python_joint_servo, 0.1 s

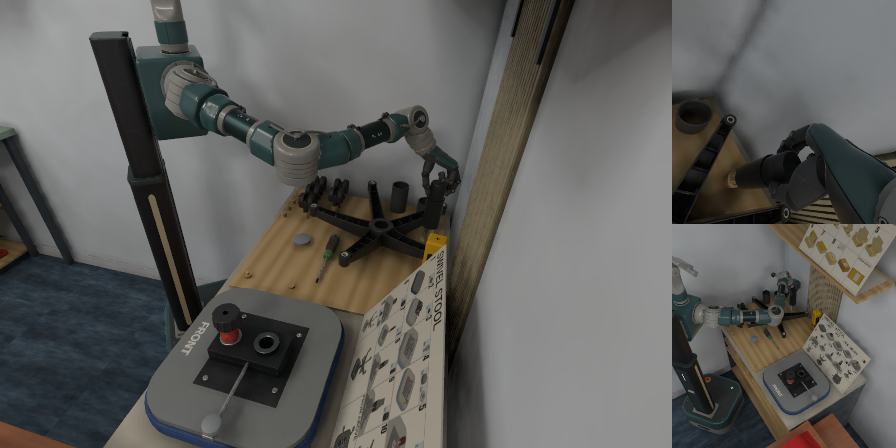R joints 66 59 -61 76 50 -67 31, 654 -434 928, -4 -14 -99, 96 -27 0, 35, tips 15 22 124, 24 72 125, 5 71 125, -10 40 63, -21 39 57. Torso joints 669. Base. Camera 32 -1149 1429, 33 75 -57, 92 -39 2
arm.servo_j([1.154, 1.025, -1.059, 1.332, 0.880, -1.164, 0.536])
arm.gripper.move(0.035)
arm.move_thumb(0.015, 0.022, 0.124)
arm.move_index(0.024, 0.072, 0.125)
arm.move_middle(0.005, 0.071, 0.125)
arm.move_ring(-0.010, 0.040, 0.063)
arm.move_little(-0.021, 0.039, 0.057)
torso.move(0.669)
base.move(0.000, 0.000, 0.000)

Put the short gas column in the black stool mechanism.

arm.gripper.move(0.019)
arm.move_thumb(0.019, 0.058, 0.111)
arm.move_index(0.021, 0.051, 0.119)
arm.move_middle(0.005, 0.053, 0.118)
arm.move_ring(-0.010, 0.040, 0.061)
arm.move_little(-0.020, 0.040, 0.055)
